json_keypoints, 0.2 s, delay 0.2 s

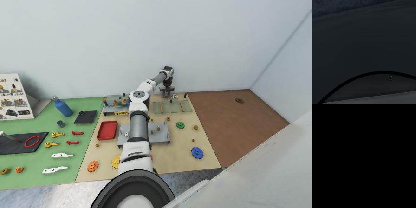R 805 -400 15, 0 0 -100, -31 -95 0, 30. Base. Camera 243 -35 588, 64 -31 -71, -43 -90 0
{"arm": {"points": [805.4, -399.6, 135.1, 812.7, -376.0, 15.0, 797.4, -423.5, 15.1]}, "base": [0.0, 0.0, 0.000]}

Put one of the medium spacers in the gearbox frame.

{"arm": {"points": [805.4, -399.4, 135.0, 808.2, -390.0, 15.0, 802.0, -409.0, 15.0]}, "base": [0.0, -0.1, 0.000]}
